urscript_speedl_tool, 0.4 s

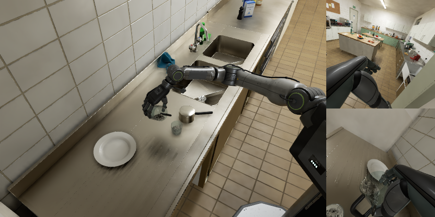R -52 911 875, -8 100 -1, -84 -7 -54, 74, tips 18 11 148, 25 102 149, 5 103 149, -14 100 144, -33 100 130. L 380 476 -82, -75 66 1, 0 -1 100, 114, tips 18 13 147, 25 -124 148, 5 -124 149, -15 -125 145, -33 -123 122. Camera 1066, -1 71 70, 100 2 0

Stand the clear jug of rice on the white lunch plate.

speedl(in_tool([0.005, 0.118, -0.003, -0.02, 0.41, 0.56]), a=5) # right
rq_move(123) # right
set_thumb([0.000, 0.000, 0.000]) # right
set_index([0.000, 0.000, 0.000]) # right
set_middle([0.000, 0.000, 0.000]) # right
set_ring([0.000, 0.000, 0.000]) # right
set_little([0.000, 0.000, 0.000]) # right
speedl(in_tool([0.000, 0.000, 0.000, 0.00, 0.00, 0.00]), a=5) # left
rq_move(0) # left
set_thumb([0.000, 0.000, 0.000]) # left
set_index([0.000, 0.000, 0.000]) # left
set_middle([0.000, 0.000, 0.000]) # left
set_ring([0.000, 0.000, 0.000]) # left
set_little([0.000, 0.000, 0.000]) # left
